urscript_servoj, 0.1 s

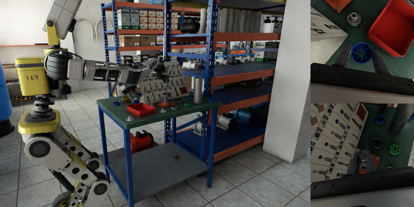R joints 78 -1 -67 48 -122 53 11, 674 82 171, 58 43 -70, 59 -80 0, 15. L joints 60 57 -76 107 -104 47 -8, 480 160 45, 34 -48 -81, -82 -58 0, 52. Torso joints 343. Base. Camera 50 -1095 426, 40 87 -30, 91 -42 -2
servoj([1.3581, -0.0212, -1.1726, 0.8457, -2.1372, 0.9309, 0.1921]) # right
rq_move(219) # right
servoj([1.0514, 0.9976, -1.3325, 1.8599, -1.8094, 0.8285, -0.1469]) # left
rq_move(134) # left
set_torso([0.343])
set_base([0.000, 0.000, 0.0000])

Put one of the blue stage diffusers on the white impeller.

servoj([1.3016, -0.0384, -1.1963, 0.7966, -2.1489, 0.8694, 0.1709]) # right
rq_move(234) # right
servoj([1.0843, 1.0089, -1.3104, 1.8797, -1.7758, 0.8731, -0.1434]) # left
rq_move(144) # left
set_base([0.000, 0.000, 0.0002])
